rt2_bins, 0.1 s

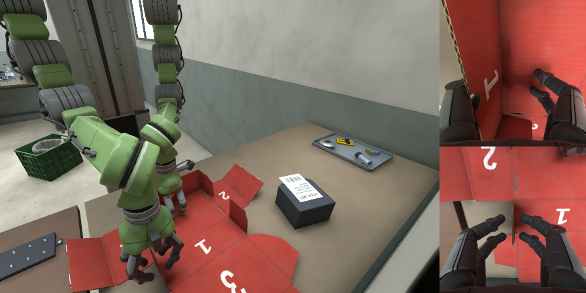R 610 -114 61, 1 0 -100, 0 100 0, 24, tips 19 -20 147, 18 20 146, -18 20 146, -18 -20 146. L 440 -9 20, -7 -1 -100, 100 0 -7, 71, tips 19 44 146, 18 -43 147, -18 -43 147, -18 40 146. Base. Camera 887 -161 488, -69 53 -50, 61 80 1

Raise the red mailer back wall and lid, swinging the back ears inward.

0 128 128 128 128 128 128 173 128 124 128 128 132 128 128 121 125 128 135 125 128 128 128 128 128 128 104 128 128 128 128 128 128 128 128 128 128 128 128 128 128 128
